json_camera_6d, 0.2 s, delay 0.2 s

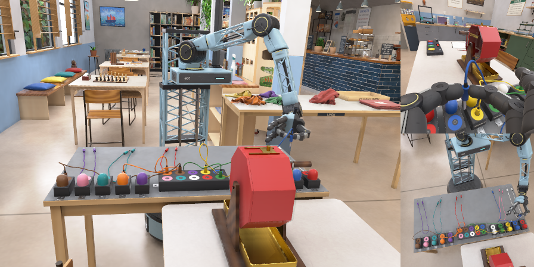R 394 15 1360, -28 46 -84, -96 -16 23, 6, tips 0 -19 157, 30 95 176, 0 11 159, -30 95 177. Base. Camera 614, 4 -95 -31
{"arm": {"position": [0.394, 0.015, 1.360], "rotation": [0.028, -0.871, -0.491, -0.960, -0.161, 0.231], "gripper": 0.006, "thumb": [0.000, -0.019, 0.157], "index": [0.030, 0.095, 0.176], "middle": [0.000, 0.011, 0.159], "ring": [-0.030, 0.095, 0.177]}, "base": [0.000, 0.000, 0.000]}

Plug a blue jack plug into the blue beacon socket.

{"arm": {"position": [0.399, 0.084, 1.357], "rotation": [-0.014, -0.894, -0.449, -0.926, -0.158, 0.343], "gripper": 0.000, "thumb": [0.000, -0.013, 0.154], "index": [0.030, 0.094, 0.176], "middle": [0.000, 0.000, 0.153], "ring": [-0.030, 0.096, 0.176]}, "base": [0.000, 0.000, 0.000]}
